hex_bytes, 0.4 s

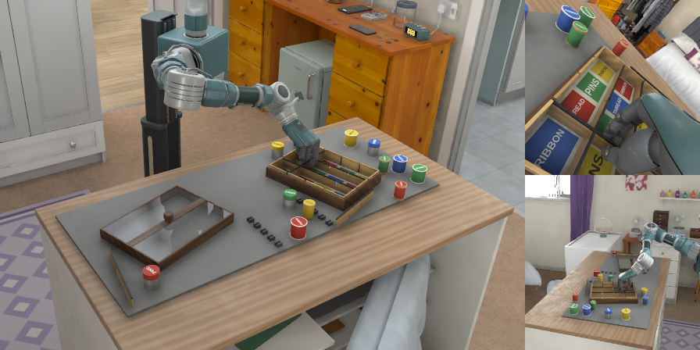R 173 927 1604, 7 100 -5, 79 -9 -60, 0, tips 14 38 124, 23 53 126, 6 52 126, -10 43 56, -22 42 51. Base. Camera 1913, 2 52 85, 100 -4 0

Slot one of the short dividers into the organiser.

7F881871A800800800EF97F87CA80680183B80480283C804800800800800800800800800800
